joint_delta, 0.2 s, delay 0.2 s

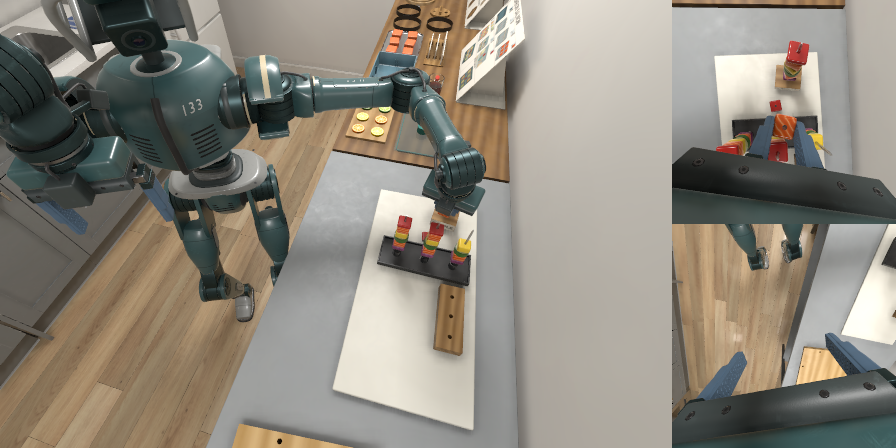R joints 140 7 -108 72 -41 98 -120, 417 -2 1292, 0 0 -100, 0 100 0, 110. L joints 87 87 -80 92 -103 115 140, 324 579 1062, -29 24 -93, 66 75 -1, 28. Torso joints 438. Base. Camera 742 250 1659, -57 9 -81, 18 98 -1

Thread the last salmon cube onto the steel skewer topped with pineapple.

R500501499502500498501500 L701448293414516495516497 T501 B500500500
